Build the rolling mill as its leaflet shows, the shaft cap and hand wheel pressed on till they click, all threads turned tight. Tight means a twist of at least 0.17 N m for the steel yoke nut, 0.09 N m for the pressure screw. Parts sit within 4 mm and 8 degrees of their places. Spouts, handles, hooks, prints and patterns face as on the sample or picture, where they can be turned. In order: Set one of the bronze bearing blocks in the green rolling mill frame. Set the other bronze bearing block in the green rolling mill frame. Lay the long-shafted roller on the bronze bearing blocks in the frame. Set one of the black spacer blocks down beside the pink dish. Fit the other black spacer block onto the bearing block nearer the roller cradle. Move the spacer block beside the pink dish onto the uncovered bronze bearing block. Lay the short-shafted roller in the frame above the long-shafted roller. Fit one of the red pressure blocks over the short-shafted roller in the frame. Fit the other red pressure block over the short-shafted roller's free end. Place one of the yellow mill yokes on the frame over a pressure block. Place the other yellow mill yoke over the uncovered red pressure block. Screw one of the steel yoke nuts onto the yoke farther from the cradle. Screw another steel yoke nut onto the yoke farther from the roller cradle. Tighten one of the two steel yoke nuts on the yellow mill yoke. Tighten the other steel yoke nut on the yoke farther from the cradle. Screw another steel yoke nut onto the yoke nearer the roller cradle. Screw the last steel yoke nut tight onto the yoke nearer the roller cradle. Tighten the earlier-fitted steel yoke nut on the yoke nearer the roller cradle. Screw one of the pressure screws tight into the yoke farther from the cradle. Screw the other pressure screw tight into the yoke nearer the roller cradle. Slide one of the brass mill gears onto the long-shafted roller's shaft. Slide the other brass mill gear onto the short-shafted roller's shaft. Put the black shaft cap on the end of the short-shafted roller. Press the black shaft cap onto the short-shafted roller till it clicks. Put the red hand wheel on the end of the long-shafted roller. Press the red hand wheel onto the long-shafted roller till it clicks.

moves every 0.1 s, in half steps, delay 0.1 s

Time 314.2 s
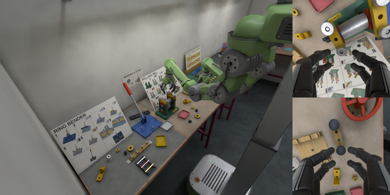C535 R614684531499600500553500415030t518477646i518523646m482522646r482478647e655639468 L532664507496599516404500472049t519533647i518468646m482468646r482532646e569621430

R500498497503470500500 L467474445498478496500
R500500497501476499500 L458482431497472494500
R500500497500484500500 L455490425497470494500
Re499502501 L452494425497468494500e489496468
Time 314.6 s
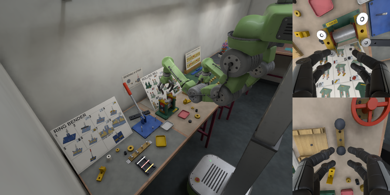C535 R614684531500600500568500427030t518477646i518523646m482522646r482478647e655639468 L526659497496599515409503458049t519533647i518468646m482468646r482532646e567621426

L451498424497468494500
R501498499 L452500423496468496500
L453502424496468496500
L452502425496468496500
